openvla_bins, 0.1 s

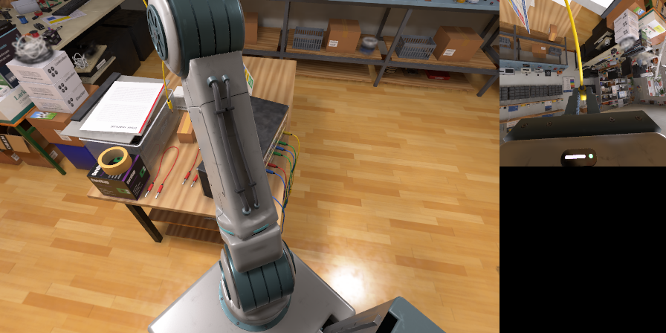R -306 -549 568, -36 -35 86, -91 32 -26, 12. Base. Head -44 52. Camera 1615, 0 -62 -79

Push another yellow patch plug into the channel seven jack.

129 127 125 129 126 128 0 128 128 128 128 128
